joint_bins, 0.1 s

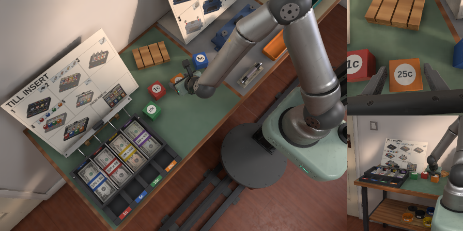R joints 94 41 38 129 -117 47 -42, 205 -481 46, -11 -64 -76, -99 16 1, 69. Torso joints 522. Base. Camera 590 -143 1038, -24 -23 -94, -70 71 1

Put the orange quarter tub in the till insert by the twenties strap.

128 128 128 128 128 128 128 159 128 128 128 128
